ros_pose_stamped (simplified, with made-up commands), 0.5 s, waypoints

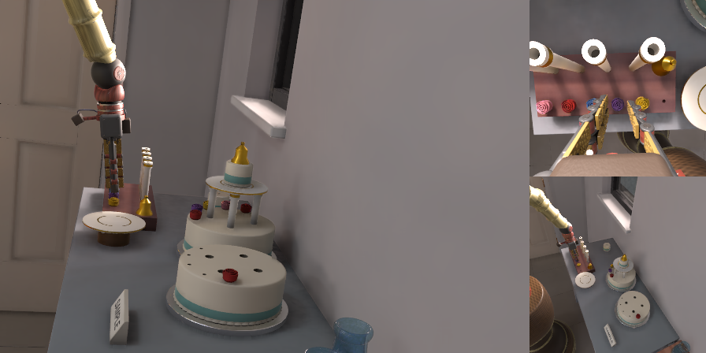R 508 63 81, 13 -6 -99, -37 -93 1, 35. Base. Camera -105 -1398 509, 58 78 -22, 81 -56 15
pose: {position: {x: 0.5078, y: 0.0631, z: 0.0809}, orientation: {x: 0.980, y: -0.186, z: 0.070, w: 0.019}}
gripper: {position: 0.0346}
base: {forward: 0.0000, left: 0.0000, turn_left: 0.000}

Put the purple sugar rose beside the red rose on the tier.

pose: {position: {x: 0.5079, y: 0.0625, z: 0.0611}, orientation: {x: 0.980, y: -0.186, z: 0.070, w: 0.019}}
base: {forward: 0.0000, left: -0.0001, turn_left: 0.000}
